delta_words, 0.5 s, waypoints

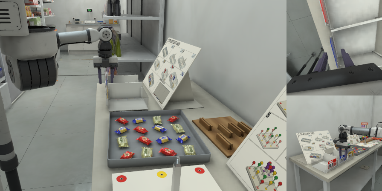R -175 318 1059, 0 100 0, 98 0 18, 44. Base. Camera 1247, 1 35 94, 100 -2 0

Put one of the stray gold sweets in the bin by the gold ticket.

R right 22 up 30 near 21 tipaway 0 B501500500
